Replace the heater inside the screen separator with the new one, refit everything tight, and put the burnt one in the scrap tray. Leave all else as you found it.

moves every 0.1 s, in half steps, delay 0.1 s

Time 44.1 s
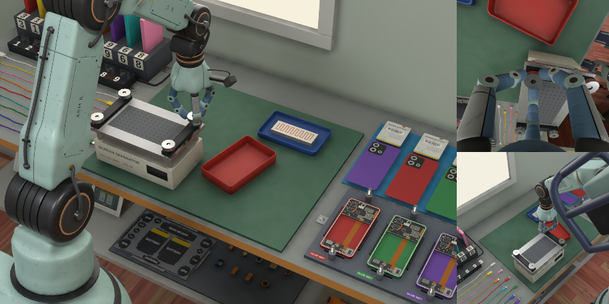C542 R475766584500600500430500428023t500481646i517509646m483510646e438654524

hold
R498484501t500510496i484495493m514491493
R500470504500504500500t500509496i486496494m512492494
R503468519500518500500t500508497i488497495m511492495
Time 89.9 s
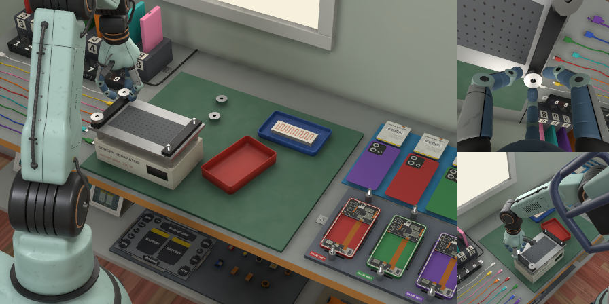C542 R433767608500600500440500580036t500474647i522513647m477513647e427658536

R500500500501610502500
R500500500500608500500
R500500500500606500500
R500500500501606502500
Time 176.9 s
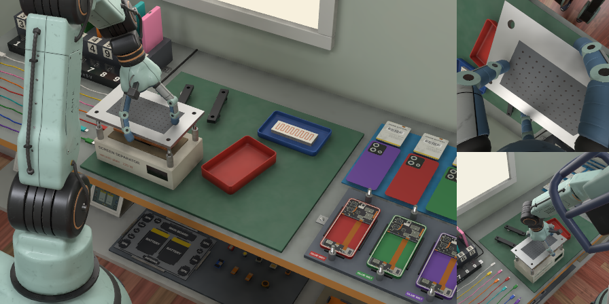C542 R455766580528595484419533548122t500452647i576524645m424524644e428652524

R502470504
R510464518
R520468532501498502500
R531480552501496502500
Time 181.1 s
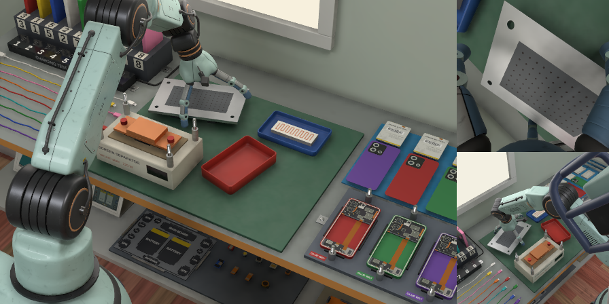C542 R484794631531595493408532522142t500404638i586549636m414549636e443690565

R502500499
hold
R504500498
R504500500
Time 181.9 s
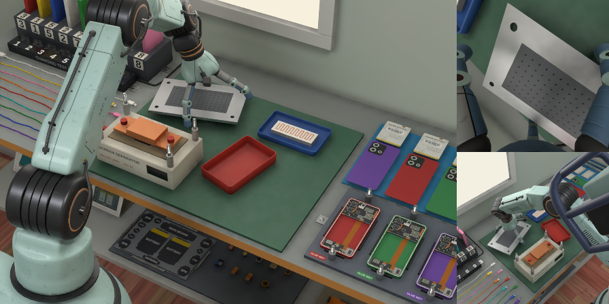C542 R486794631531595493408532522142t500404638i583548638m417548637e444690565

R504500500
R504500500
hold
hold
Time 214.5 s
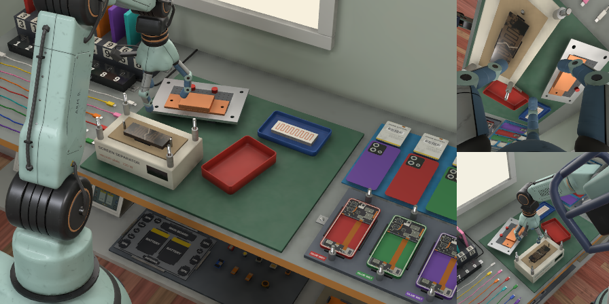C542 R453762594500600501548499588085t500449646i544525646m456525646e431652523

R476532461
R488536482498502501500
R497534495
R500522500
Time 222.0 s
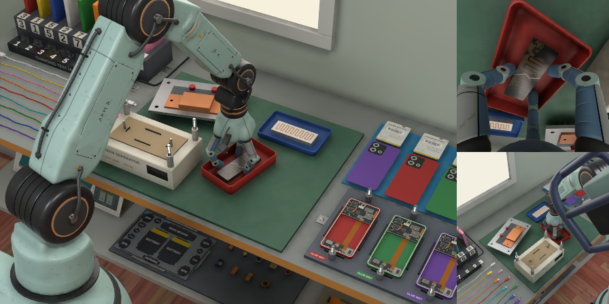C542 R498794577500600500431500572054t500462646i529517646m471517646e456667536

R508448507500506500500i503501501
R528462521500526500500m497501501
R547484536500548500500i502501501
R565500551501574502500
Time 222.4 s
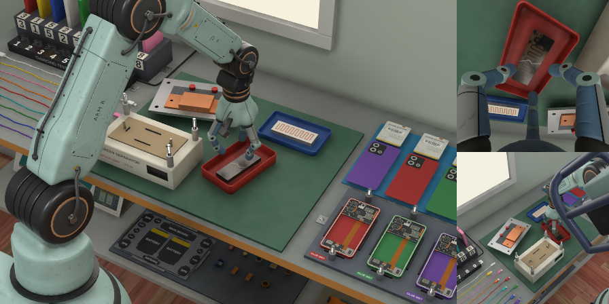C542 R502785581500600500441500581057t500463646i531518646m469518646e456667535

R577506561501594502500
R584508566502604499500
R584508566502602499500
R579508561502588499500
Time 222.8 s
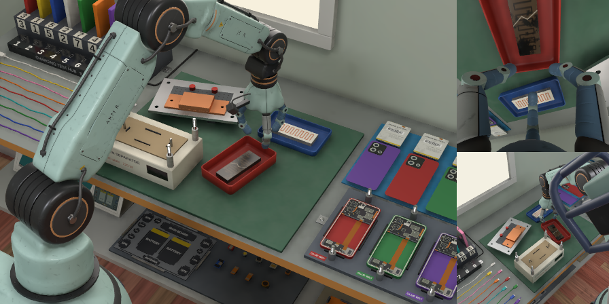C542 R519786594499600500508501600058t500463646i532518647m468518647e467682544

R575506557502568499500
R556504544502538499500
R537502530501514497500
R519500514
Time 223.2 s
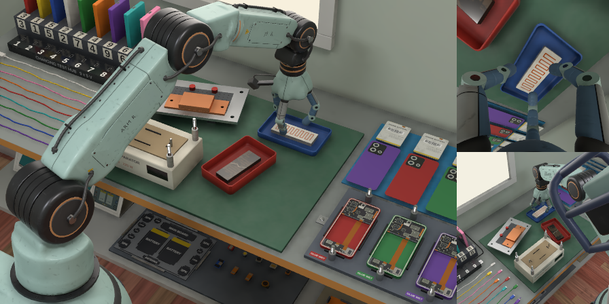C542 R533787605499600500549501587058t500463646i532518647m468518647e475697549

R505500504
hold
hold
R502510504500502500500t500498500i502501500m498502500
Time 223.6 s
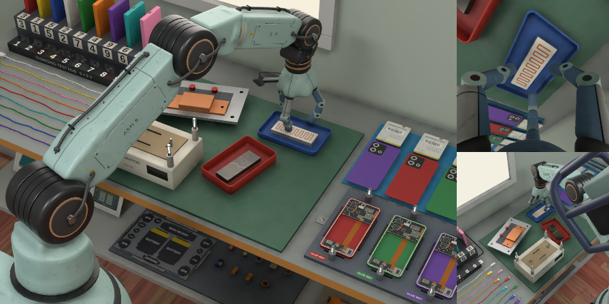C542 R535787606500600500549500587058t500463646i532518647m468518647e475698549

R503522505500504500500
R503534505m498501500
R503538505500502500500
R501534502i501501500
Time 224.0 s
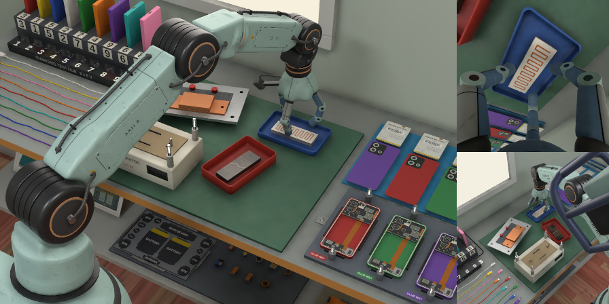C542 R535792607500600500551500586062t500461646i533519647m466520647e477702551

R500522500
R500510500
hold
hold
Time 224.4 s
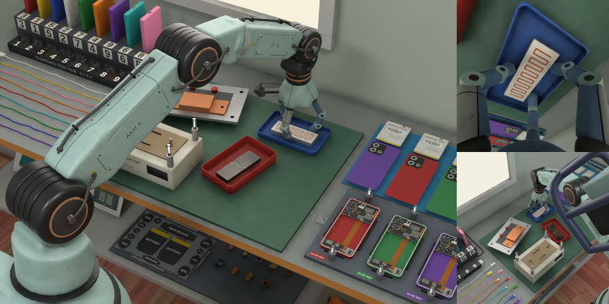C542 R535796608500600500551500586062t500461646i534519646m466519647e477704551

R500504500500500500500t500505500i496498500m505498500
hold
hold
Rt500500501i496498500m504497500
Rt500499500i496498500m500499500
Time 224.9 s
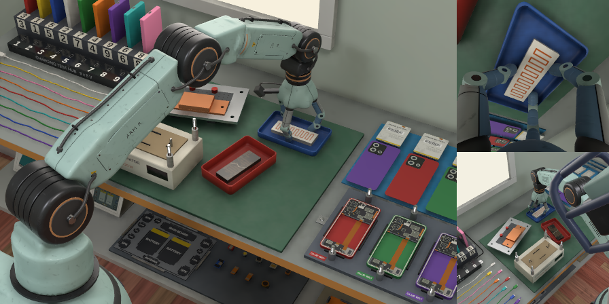C542 R535796608500600500551500586055t500464647i530518647m470518647e477704551

Ri496497500
Rt500503499i499499499m502499499
Rt500507498i495497498m507496498
R501504497t500508498i494496498m508495498
Rt500507499
Rm504496499
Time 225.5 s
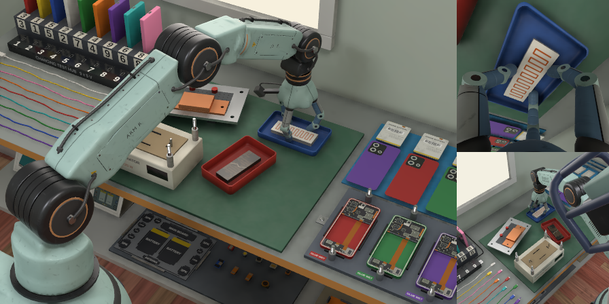C542 R535796607500600500551500586049t500464646i526517645m474516646e477704551

Ri498496499m502496499
hold
R500504500
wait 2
Ri499495499m501495499
hold
R500498500
R500486500
R492470498
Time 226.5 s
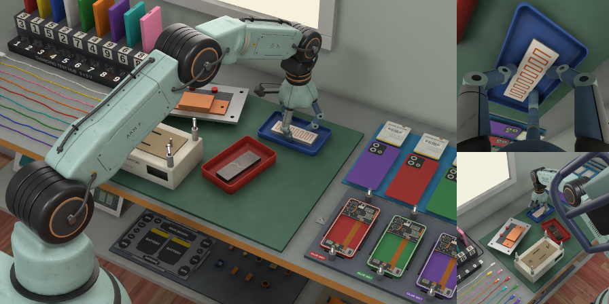C542 R535796608500600500551500586048t500464647i526516645m474516646e477703551

R478456494
R458446491
R438438486
R427434483i500495500m500495500
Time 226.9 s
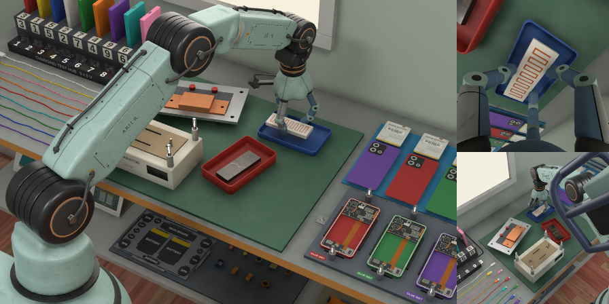C542 R529786606500600500551500586048t500464647i526516645m474516646e470689548

R420430482
R419432481
R419432481499500503500
R417438482
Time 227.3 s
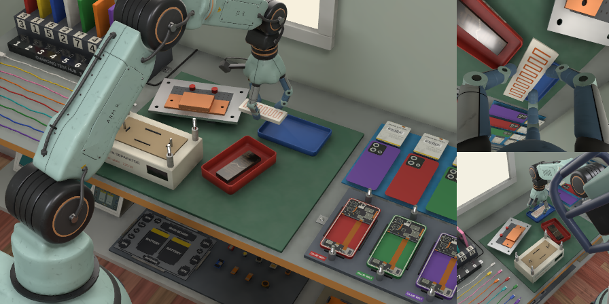C542 R511771602501600500551499586049t500463647i526515646m474515646e457672541

R410446481
R404462479496500502500
R399478478
R398490476
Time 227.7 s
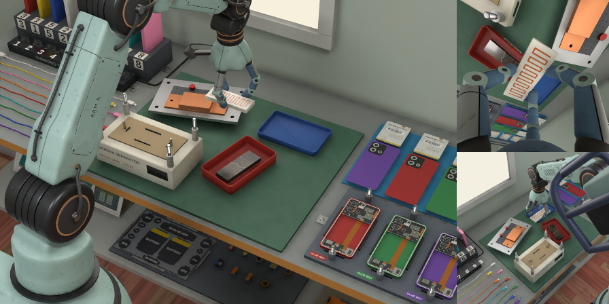C542 R491761597500600499551500586049t500463647i526515646m474515646e445660533

R395496475499500503500
R395498475
R396498477
R399502478
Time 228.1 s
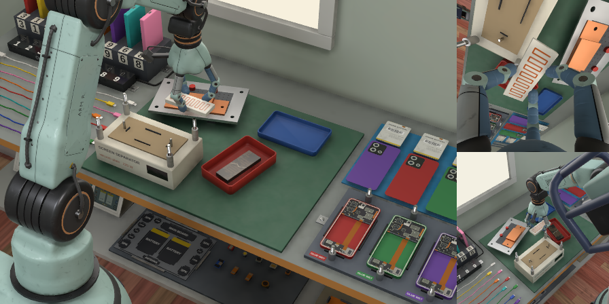C542 R468761591500600499551501586049t500463647i526515646m474515646e434653524

R409506479499500503500
R427522483
R454548491
R479562495
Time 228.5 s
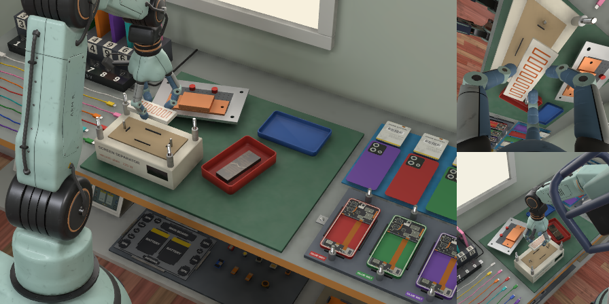C542 R450764587500600499551501586049t500463647i526515646m474515646e430652522

R493558499
R500548500
R500536500
R500522500
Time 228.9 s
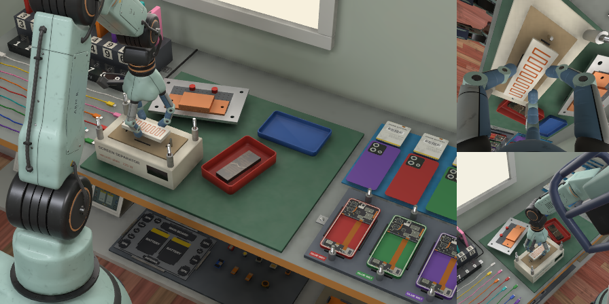C542 R448776587499600499551502586049t500463647i526515646m474515646e432655528

R500508500
hold
hold
R501502502
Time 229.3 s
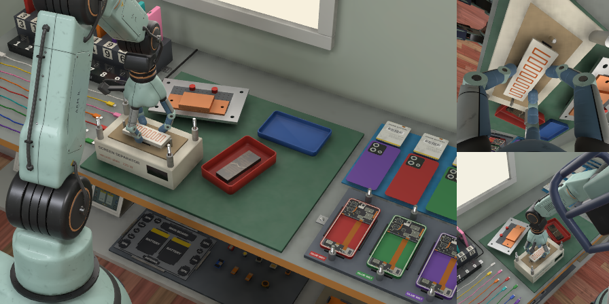C542 R448778587499600499551502586049t500463647i526515646m474515646e432655529

R502504504500498500500
hold
R501502502
R500502500
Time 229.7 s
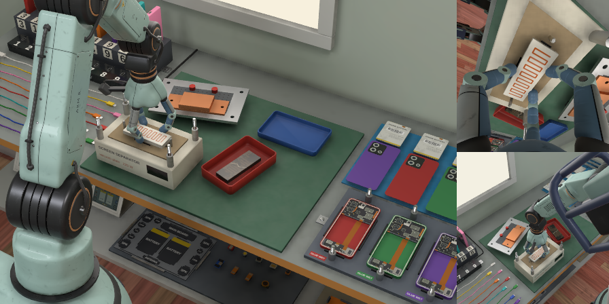C542 R449779587499600499550502586049t500463647i526515646m474515646e433655529

R500502500
R500502500
R500504500
hold
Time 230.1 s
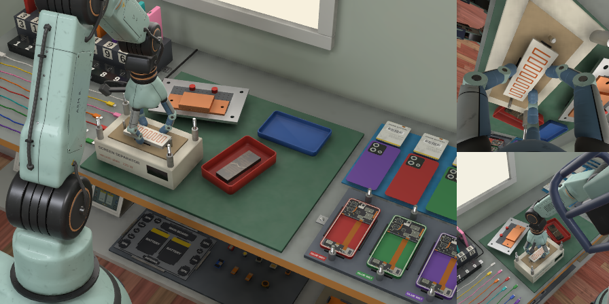C542 R449780587499600499551502586049t500463647i526515646m474515646e433656530

hold
Rt500506498i499497499m500497499
Rt500502500i500499500m500499500
Rt500499500i501501500m499501500
Rt500497500i503502500m497502500
Rt500495500i505502500m495503500
Rt500495499i508504500m491504500
Rt500497500m490505501
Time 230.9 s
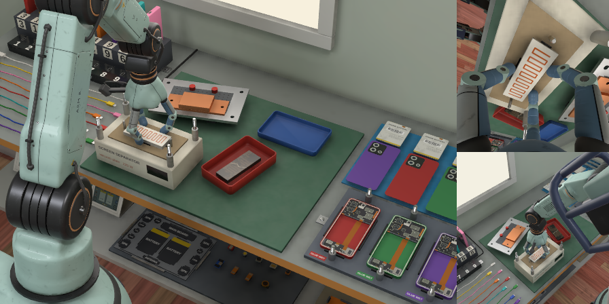C542 R449780587499600499551502586056t500459647i529517646m472517646e433656530

Rt500501500i506503501m491504501
Rt500503500i503501501m493503501
R500500500m494503501
hold
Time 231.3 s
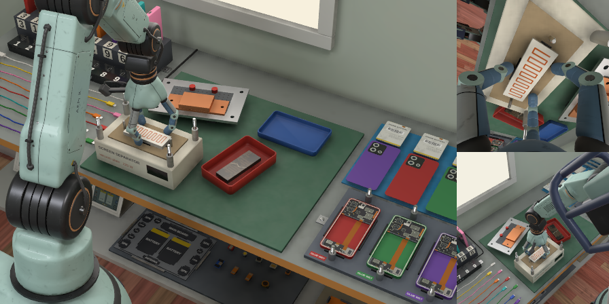C542 R449780587499600499551501586066t500459647i535520647m464521646e433656530

R500500500m498501500
Ri500499500
Rm500499500
Ri499500500m502499500
R500498500t500493500i506504500m497502500
R500486500t500489500i509506500m492505500
R500468500m493504500
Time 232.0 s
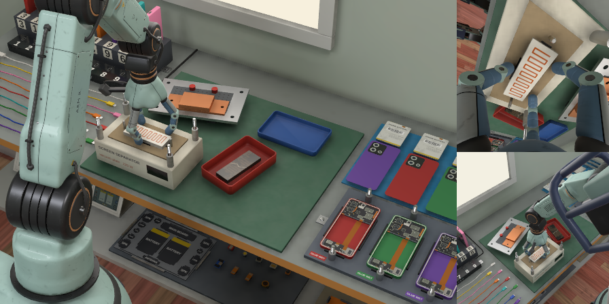C542 R449778587499600499551502586075t500455647i539523647m460523647e432655529

R502444504m496503500
R508430511498496501500
R522432536500492500500
R538446561500488500500
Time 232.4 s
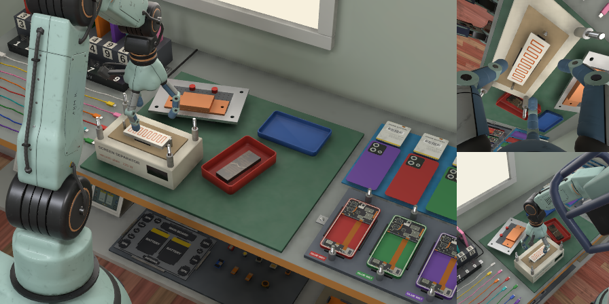C542 R451764591499600499548501588086t500449647i544526647m456526647e431653524

R549474578500484500500
R555494588502480499500
R556506590502478499500
R555516588502478499500
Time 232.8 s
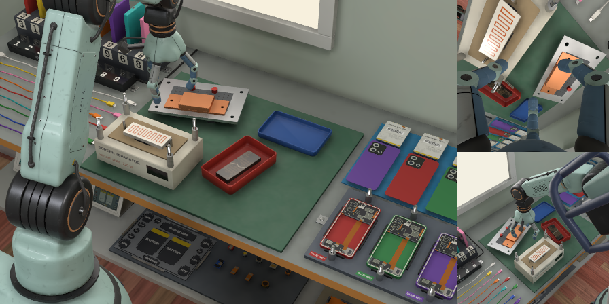C542 R462761609499600499535502594086t500449647i544526647m456526647e437661537

R550536580502480499500
R544556572504486498500
R536568558504492498500
R528570544501494497500
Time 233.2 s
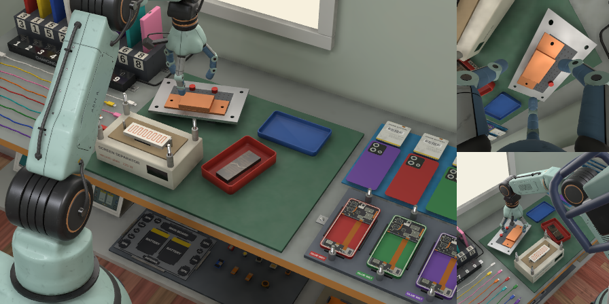C542 R472772625499600499524501597086t500449647i544526647m456526647e444675552

R518554529
R511536519502500499500
R505516509
R501506502
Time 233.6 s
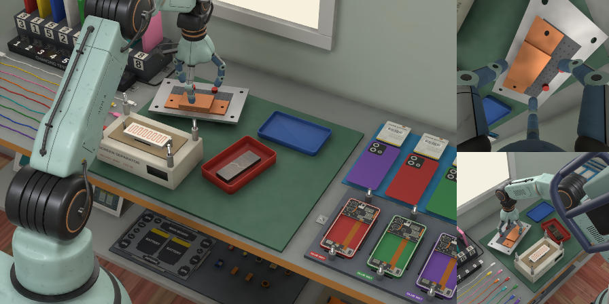C542 R475780630500600500523501597086t500449647i544526647m456526647e446682557

hold
hold
R499516498
R499532498
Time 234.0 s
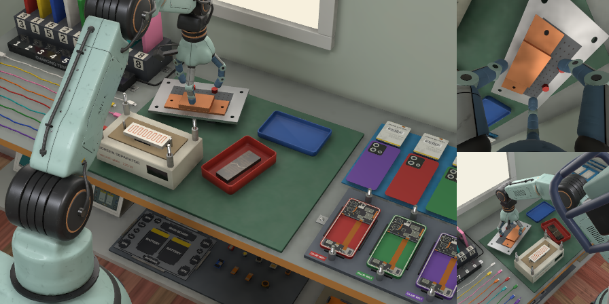C542 R475782630500600500523500597086t500449647i544526647m456526647e446682558

R499536498
R499530498
R499518498
hold
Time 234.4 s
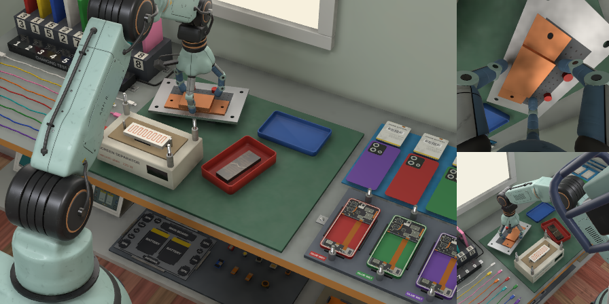C542 R475788629500600500523500597086t500449647i544526647m456526647e447684559

hold
hold
Rt500522500i484491500m515491500
Rt500513505i492495504m508495504
Rt500513504i492495504m508495504
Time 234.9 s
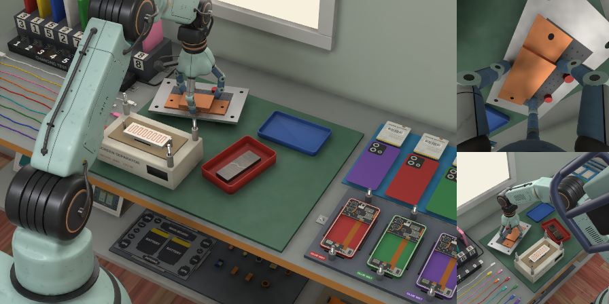C542 R475788629500600500523500597071t500458649i537523648m462524648e447684559

Rt500511504i493493503m507493503
Rt500514503i494491503m506491503
Rt500517501i495489502m505489502
Rt500518499i494485501m507486501
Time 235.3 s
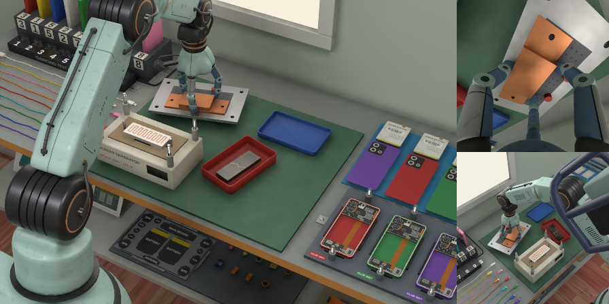C542 R475787629500600500523500597068t500458655i535523653m464523653e447684559

hold
hold
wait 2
R500492500
R499476498
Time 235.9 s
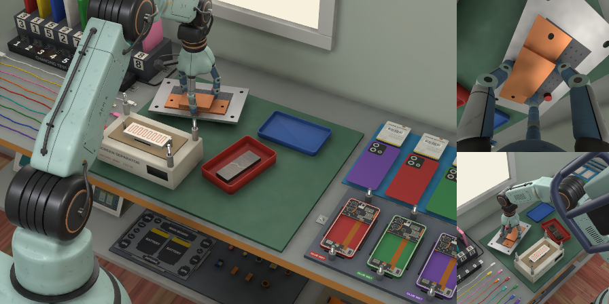C542 R475787629500600500523500597067t500458655i535522654m465523654e447684559

R494452494
R490432485500502500500
R484414475500506500500
R477408462500510500500
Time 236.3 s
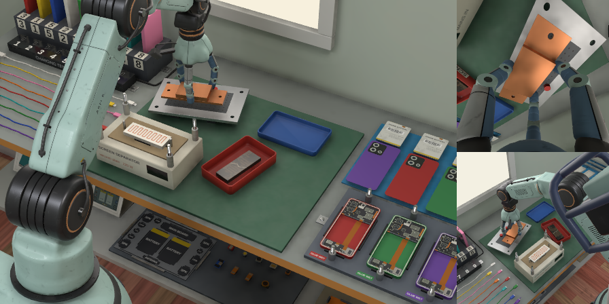C542 R473773626500600500525500597067t500458655i535522654m465523654e444675553

R468416447500514500500
R459432434500520500500
R451460424498522501500
R448486417498522501500
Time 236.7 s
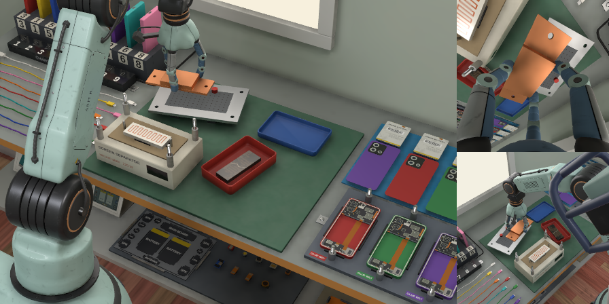C542 R464759612500600501538499592067t500458655i535522654m465523654e437661538

R445498412498520501500
R447502411498518501500
R452506421498512501500
R460510435498506501500
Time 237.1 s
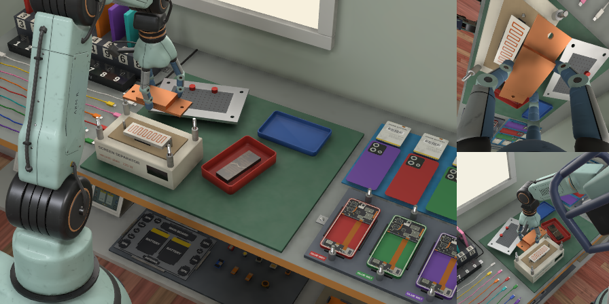C542 R452760593501600501550499587067t500458655i535522654m465523654e431652523

R473526460
R486542478
R496544493
R499536498
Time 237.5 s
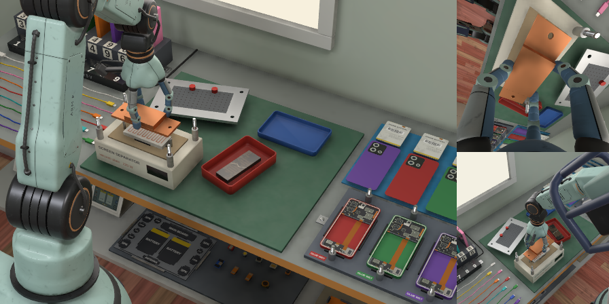C542 R449768587500600500551500586067t500458655i535522654m465523654e430652522

R500518500
R500504500
hold
hold
R500506500501502502500
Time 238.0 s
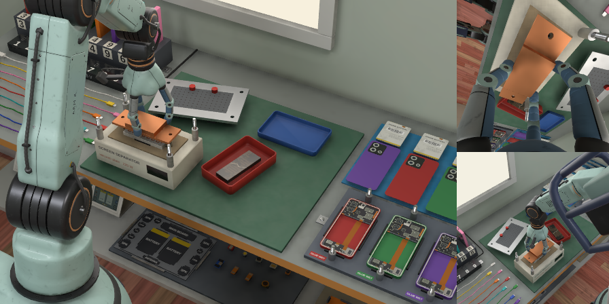C542 R449770587500600500551500586067t500458655i535522654m465523654e431652523

R499516498501504502500
R499520498
R500518500
hold
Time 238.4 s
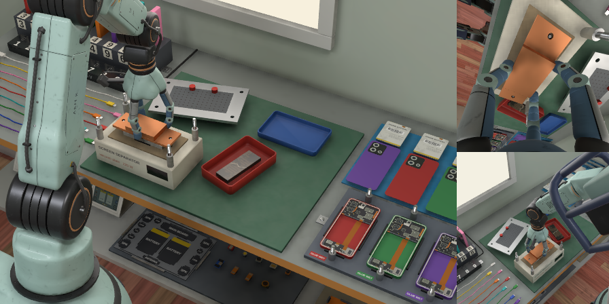C542 R449774587500600500552500585067t500458655i535522654m465522654e431654526

R500502500
hold
hold
Rt500498499i510506500m490506500
Rt500478496i521512498m479512498
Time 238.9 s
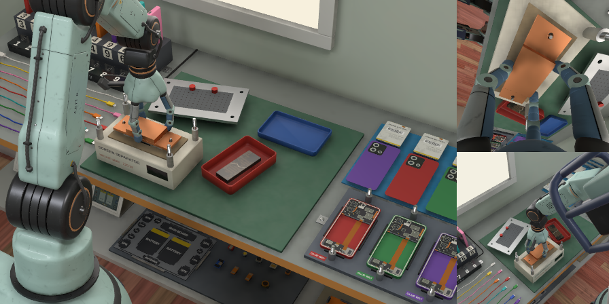C542 R449775587500600500552500585069t500457655i536522654m465523654e432654526

Rt500490495i513506497m486506497
R500500500t500490494i509504496m491503496
R500502500t500493494i509504496m491503496
Rt500496496i505503496m495502496
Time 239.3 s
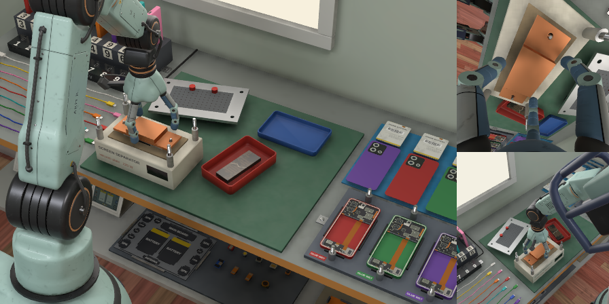C542 R449775587500600500552500585100t500443648i551530651m449530651e432654526

Rt500500499i502501497m498501497
Rt500505500
Ri497498498m503498498
hold
Rt500501500
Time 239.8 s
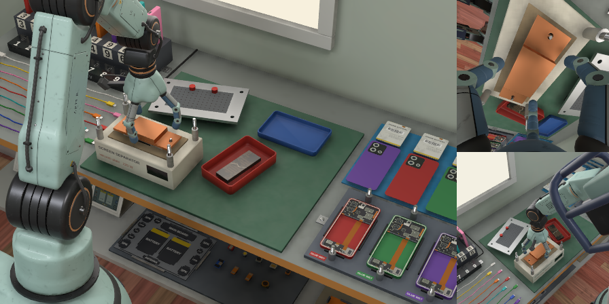C542 R449775587500600500552500585098t500445647i550529647m450529647e432654526

hold
R500498500t500501500i497498500m504497500
R500484500t500508500i491494500m510494500
R500468500t500509500m510494500
R501456502499498498500t500508500i491494500m510494500
R503450510499496498500t500508500i490494500m510494500
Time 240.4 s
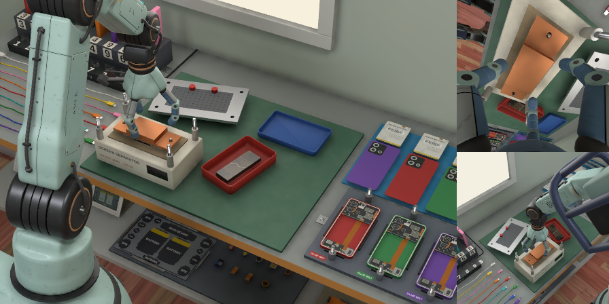C542 R449770587500600500552500585081t500452647i543525647m458524647e430652522

R510462531500490500500t500511500i490494500m511494500
R520480553500484500500t500512500i489494500m511494500
R530490575500478500500t500513500i489494500m511494500
R537494592500472500500t500513500i488494500m511494500
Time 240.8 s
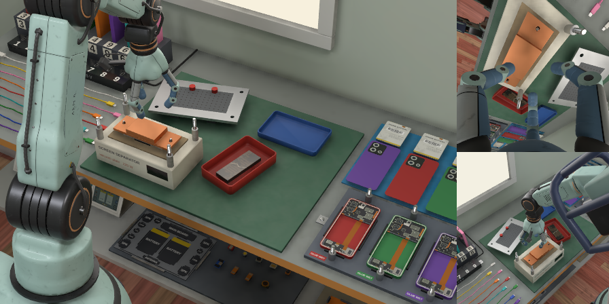C542 R452763596500600500543500590055t500464647i532518647m470517647e432655528

R539498600500468500500t500512500i488494500m510494500
R540502601500464500500t500510497i488493496m512493496
R540516599500466500500t500504499i495497499m504498499
R538532595502470499500t500511496i487492494m513493494
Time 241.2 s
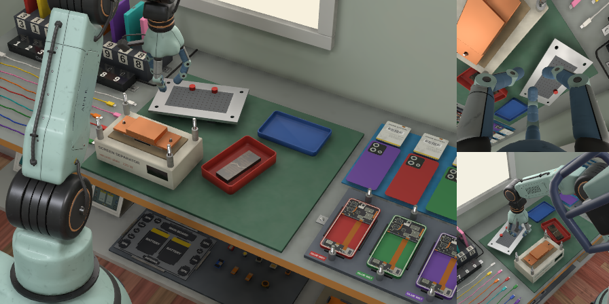C542 R460763617499600499520501598026t500478646i518511646m482510645e438667545

R533550585502476499500t500498501i502501501m498501501
R528564576502482499500t500507497i490494495m510494495
R526570568502488499500t500495502i506503503m494503503
R523564558504494498500
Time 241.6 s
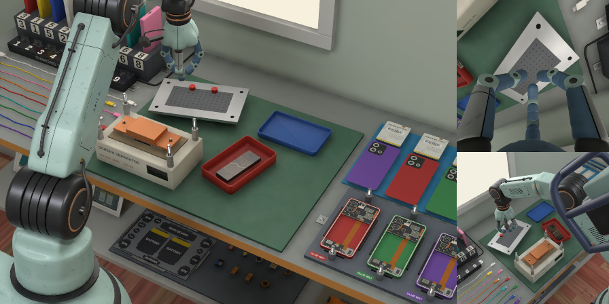C542 R468774636499600499503501600014t500483644i512507643m488507643e443684561

R517548543
R510530526
R505516513
hold
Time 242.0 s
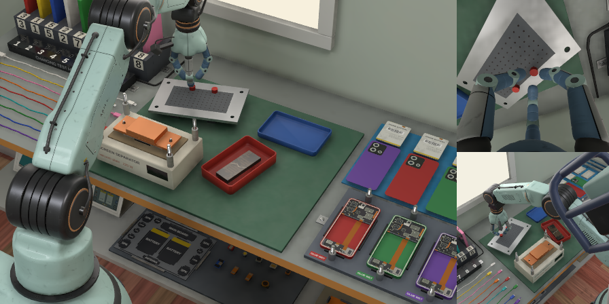C542 R471783644500600500501500600026t500479646i518510647m482510646e445694566

hold
hold
R499512498
R499526498
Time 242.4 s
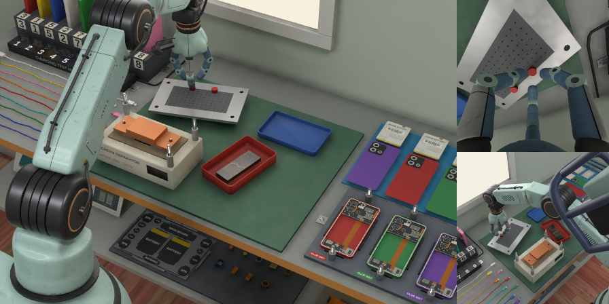C542 R471784644500600500501500600026t500478646i518510647m482510646e445694567

R499528498
R499524498
R500514500
hold
